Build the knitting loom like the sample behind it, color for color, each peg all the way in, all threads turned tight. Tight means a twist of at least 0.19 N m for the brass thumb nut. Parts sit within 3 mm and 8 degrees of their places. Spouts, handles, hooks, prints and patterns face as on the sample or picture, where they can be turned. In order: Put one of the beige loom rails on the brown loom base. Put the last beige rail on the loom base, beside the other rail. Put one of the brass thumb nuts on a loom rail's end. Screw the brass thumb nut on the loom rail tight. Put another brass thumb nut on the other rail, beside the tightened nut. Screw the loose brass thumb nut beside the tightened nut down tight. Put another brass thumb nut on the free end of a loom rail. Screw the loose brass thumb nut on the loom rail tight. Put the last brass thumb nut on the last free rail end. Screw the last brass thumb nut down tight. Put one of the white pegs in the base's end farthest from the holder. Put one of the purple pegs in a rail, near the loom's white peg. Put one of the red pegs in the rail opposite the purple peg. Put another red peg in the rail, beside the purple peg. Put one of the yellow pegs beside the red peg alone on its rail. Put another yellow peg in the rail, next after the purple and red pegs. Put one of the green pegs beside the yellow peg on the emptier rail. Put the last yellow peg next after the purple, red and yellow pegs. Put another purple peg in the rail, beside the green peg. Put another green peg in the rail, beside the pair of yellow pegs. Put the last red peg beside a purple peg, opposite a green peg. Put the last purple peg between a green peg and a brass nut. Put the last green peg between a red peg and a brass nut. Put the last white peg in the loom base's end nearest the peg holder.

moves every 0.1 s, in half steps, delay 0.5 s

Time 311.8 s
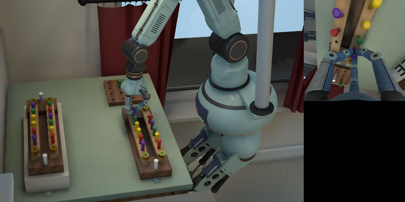C537 R497767595500600500400500497007t500488646i510505646m490505646e544638623

R500512500
R500514500
R500514500
R500516500500502500500
R500516500
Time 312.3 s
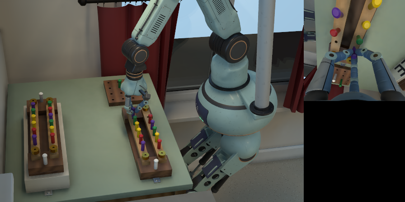C537 R497768595500600500400500497007t500488646i510505646m490505646e544638623

R500516500
R500516500
R500516502
Ri486492492
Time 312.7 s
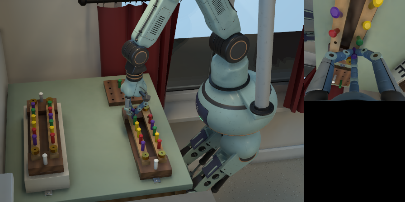C537 R496769595500600500400500497007t500488646i510505646m490505646e543639623

Ri485492491
hold
hold
R500508500t500506497i492496496m508496496
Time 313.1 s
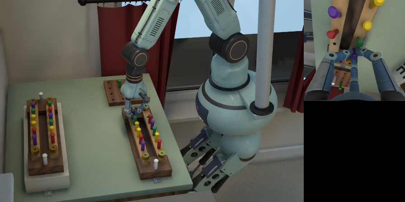C537 R497771595500600500400500498007t500488646i510505646m490505646e542640622

R500504500t500499500i499500500m501500500
R500502500t500498500i502501500m498501500
R500500500t500496500i503502500m497502500
R500490500t500494500i506503500m494504500
R498474504t500494500i506504500m494504500
R495462520t500496501
R491460540i502502501m498501501
